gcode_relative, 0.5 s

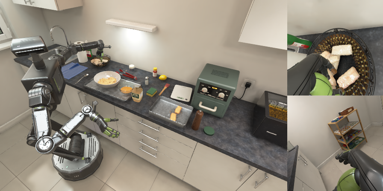R 488 -419 110, 90 -4 -43, -4 -100 0, 96, tips 15 -12 123, 21 106 124, 4 106 126, -13 107 121, -27 101 104. L 395 640 76, -16 -28 -95, 10 -96 26, 23, tips 15 -20 125, 15 -73 125, 6 -44 75, -10 -40 66, -21 -39 60. Base. Camera 505 -1097 911, 18 75 -63, 98 -22 1

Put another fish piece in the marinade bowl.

T2 G91 G1 X3.6 Y-5.0 Z-36.8 A0.0 B0.0 C0.0 S22.9
